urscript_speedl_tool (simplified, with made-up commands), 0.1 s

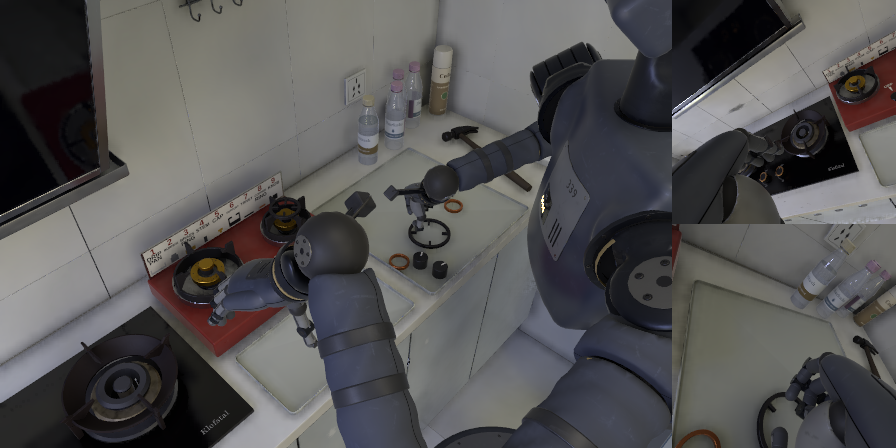R 161 936 1031, -1 100 0, -18 0 98, 17, tips 17 24 106, 17 69 108, 6 43 75, -10 40 66, -21 39 60. L -100 590 462, 0 100 0, 88 0 -48, 96, tips 15 12 123, 21 -106 124, 4 -106 125, -13 -107 122, -28 -104 102. Base. Camera 1026, -2 67 74, 100 3 0

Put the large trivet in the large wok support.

right: speedl(in_tool([-0.122, -0.016, 0.129, -0.02, 0.04, 0.53]), a=5)
right: rq_move(210)
right: set_thumb([0.000, 0.000, 0.000])
right: set_index([0.000, 0.000, 0.000])
right: set_middle([0.000, 0.000, 0.000])
right: set_ring([0.000, 0.000, 0.000])
right: set_little([0.000, 0.000, 0.000])
left: speedl(in_tool([0.000, 0.000, 0.000, 0.00, 0.00, 0.00]), a=5)
left: rq_move(0)
left: set_thumb([0.000, 0.000, 0.000])
left: set_index([0.000, 0.000, 0.000])
left: set_middle([0.000, 0.000, 0.000])
left: set_ring([0.000, 0.000, 0.000])
left: set_little([0.000, 0.000, 0.000])
set_base([0.000, 0.000, 0.00])
